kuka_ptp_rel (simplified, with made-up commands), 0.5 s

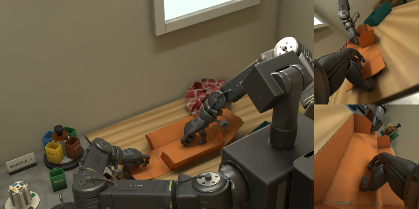R joints 111 27 -142 96 -31 14 130, 525 -79 -1, 1 1 -100, 38 92 1, 16, tips 14 19 90, 14 60 91, 5 36 62, -8 33 55, -18 32 50. L joints 80 51 -98 85 136 -51 -78, 520 159 8, 1 -22 -98, -4 97 -22, 28, tips 13 -11 90, 13 -67 91, 5 -36 62, -8 -33 56, -18 -33 50. Torso joints 622. Base. Camera -640 782 1186, 70 -43 -57, -55 -83 -5

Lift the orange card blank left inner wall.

R: PTP_REL {A1 0.13, A2 0.04, A3 -0.04, A4 0.12, A5 0.01, A6 -0.01, A7 0.03}
R: GRIP(27.3)
R: SET_thumb({thumb_x 0.2, thumb_y -1.4, thumb_z -0.1})
R: SET_index({index_x 0.1, index_y 1.2, index_z 0.4})
L: PTP_REL {A1 5.90, A2 -0.82, A3 1.39, A4 4.95, A5 -1.66, A6 -0.30, A7 9.70}
L: GRIP(28.0)
